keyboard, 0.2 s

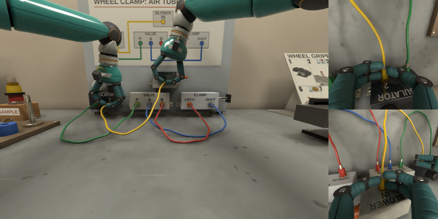R -3 2 465, -32 95 6, -95 -31 -6, 5, tips 0 -14 130, 12 8 131, -12 10 131. L -208 85 462, -16 98 12, -98 -17 8, 5, tips 0 14 130, 12 -8 130, -12 -10 131. Base. Head 0 12. Camera 137, 0 20 98, 100 0 0

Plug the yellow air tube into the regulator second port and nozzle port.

R> w4 x5 thumb 0 1 -1 index 0 -1 -1 middle 0 -1 -1 L> w3 x5
